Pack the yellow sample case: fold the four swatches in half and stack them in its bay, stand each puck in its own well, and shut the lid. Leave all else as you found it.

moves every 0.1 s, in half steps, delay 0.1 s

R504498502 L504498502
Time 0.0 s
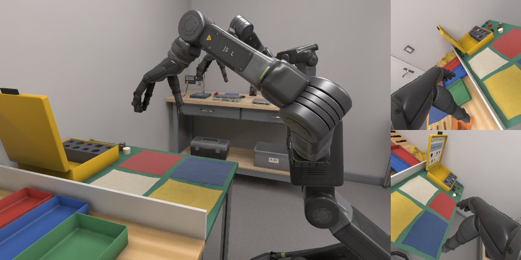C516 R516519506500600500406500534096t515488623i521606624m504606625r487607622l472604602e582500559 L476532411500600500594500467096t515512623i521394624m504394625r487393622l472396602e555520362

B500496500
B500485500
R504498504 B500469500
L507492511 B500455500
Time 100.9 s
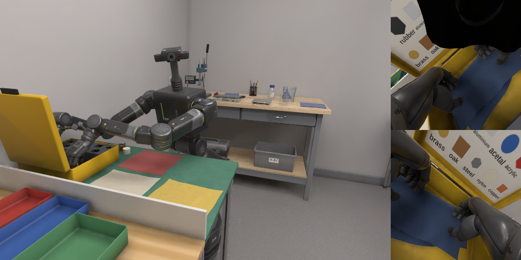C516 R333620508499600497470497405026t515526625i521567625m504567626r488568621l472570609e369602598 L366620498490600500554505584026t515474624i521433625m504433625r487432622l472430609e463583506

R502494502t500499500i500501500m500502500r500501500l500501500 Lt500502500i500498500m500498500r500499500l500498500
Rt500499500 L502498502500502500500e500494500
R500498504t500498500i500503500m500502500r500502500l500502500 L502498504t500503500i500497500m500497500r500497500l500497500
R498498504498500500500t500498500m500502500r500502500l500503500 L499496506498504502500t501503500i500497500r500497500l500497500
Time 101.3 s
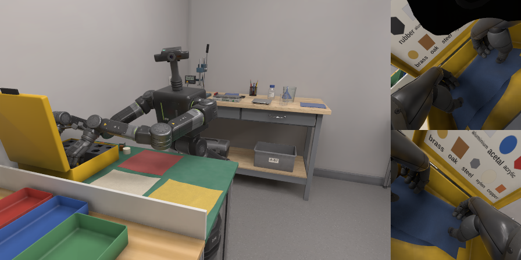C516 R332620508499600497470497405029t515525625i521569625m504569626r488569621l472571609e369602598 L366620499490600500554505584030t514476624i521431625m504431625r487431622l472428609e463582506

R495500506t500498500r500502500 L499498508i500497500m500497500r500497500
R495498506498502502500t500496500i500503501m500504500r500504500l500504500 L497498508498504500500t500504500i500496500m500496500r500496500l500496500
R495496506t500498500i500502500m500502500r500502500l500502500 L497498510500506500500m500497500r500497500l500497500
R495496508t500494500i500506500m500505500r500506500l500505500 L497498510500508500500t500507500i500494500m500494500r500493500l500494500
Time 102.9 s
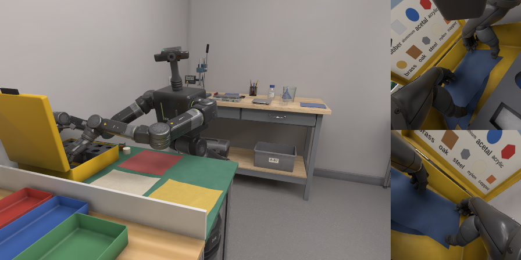C516 R325620514497600492467491406069t515505625i521589626m504589626r488590622l473589609e367604604 L362620506490599499568508573079t515500624i521406626m504406625r487406622l472405607e461583508

Lr500499500
hold
R502500502 L502498500
R502504502 L502502502
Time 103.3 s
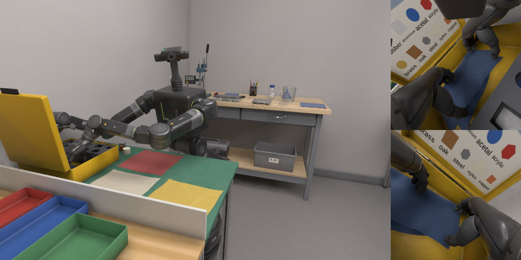C516 R326621513497600492467492406070t515505625i521589626m504589626r488590621l473592608e368604604 L362620506489599499568508573080t515501624i521406626m504405625r487405622l472405606e461583508

R504506502 L504506502
R504506500 L504506502
R504506500 L504506502
R502506500 L504506502
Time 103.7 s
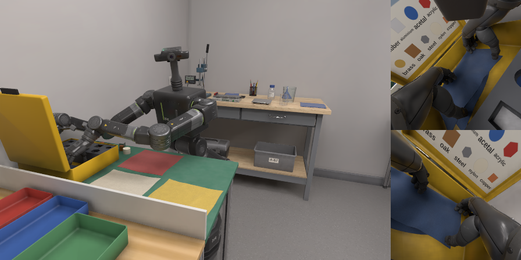C516 R326622514497600492467491406070t515505625i521589626m504589626r488590621l473592608e368605604 L362622507489599499568508573080t515501624i521406626m504405625r487405622l472405606e462584508

R502506502 L502504502
L502502500
Lt501500500
R502504500
hold
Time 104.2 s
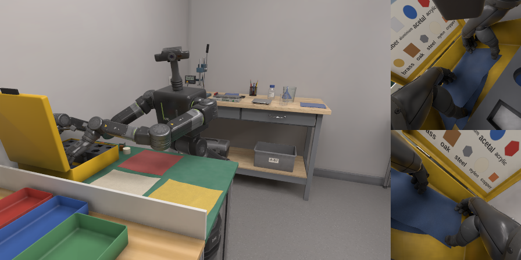C516 R326622514497600492467492406069t515505625i521589626m504589626r488590621l473592608e368605604 L362623507489599499568508573080t515501624i521406626m504405625r487405622l472405606e461584508

Rt501499500
L506502501t501500501
L508502499
L510502497
L512502497
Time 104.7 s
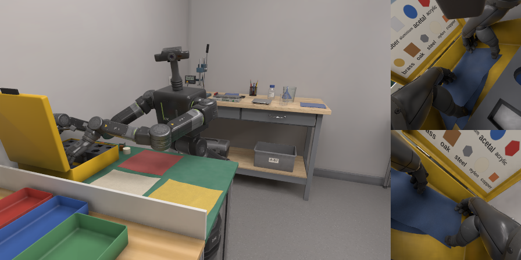C516 R326622514497600492467492406070t515505625i521589626m504589626r488590621l473592608e368605604 L362622507489599499568508573079t516500625i521406626m504405625r487405622l472405606e462584508

L512502497t499499500i500501500m500501500r500504500l500503502
L512502497t499493500i500504500m500502500r500505500l500504502
L512502497t499488501i500506501m500504500
L512502497t499488500i500506500r500503500l501503501
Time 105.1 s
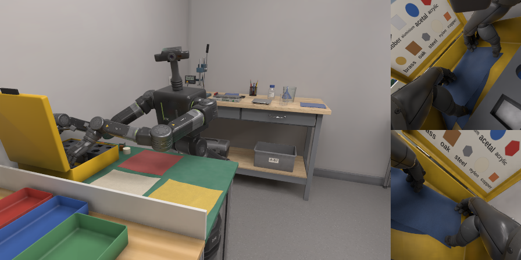C516 R326622514497600492467492406070t515505625i521589626m504589626r488590621l473592608e368605604 L364622506489599500568508573070t517494626i521410626m504408625r487410622l472408608e464585506

Rt501498500 L511502495t499493500m500503500r500503500l501503501
L511504495t499499500i500501500r500503500l500503501
L510502497t498513499i500493500m500496500r500494500l500495498
L512502497t497515498
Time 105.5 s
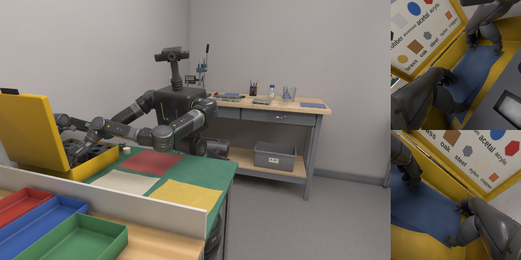C516 R326622514497600492467492406070t515504625i521589626m504589626r488590621l473592608e368605604 L366622506489599499568508573066t517491625i521411626m504409625r487411622l472410609e465585505

L512504497t497516498e507496493
Rt500499499 L512502497t497511498e507496493
Rt500499499 L512502497
L510502497
